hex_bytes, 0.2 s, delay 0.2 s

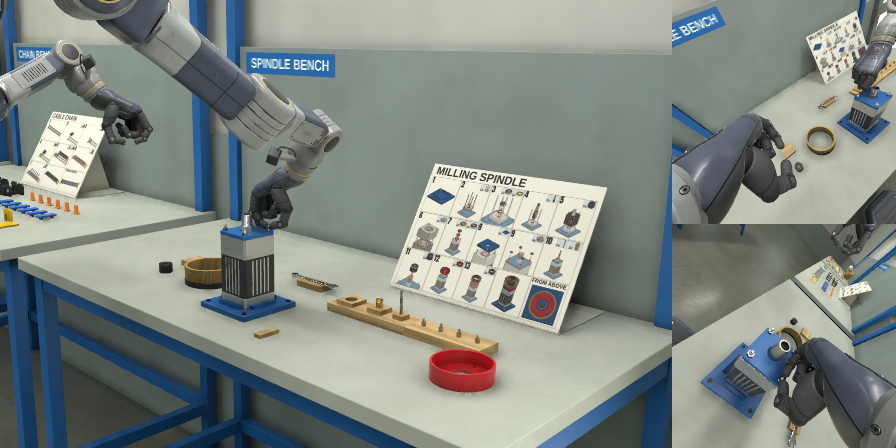R -130 372 1567, -1 100 0, -80 0 60, 0, tips 17 35 106, 19 56 107, 7 43 72, -10 41 64, -21 39 58. L -459 230 1775, 18 94 -29, -86 1 -51, 8, tips 18 -30 106, 18 -64 108, 6 -43 74, -10 -40 66, -21 -39 59. Base. Camera 1382, 0 22 98, 100 -1 0

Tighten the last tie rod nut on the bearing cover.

8077E3801801808BC2FFF8088107F28017F27F38008017F48008008007F98007EC800800800800800800E90800800800800800800800800800800800800800800800800800800
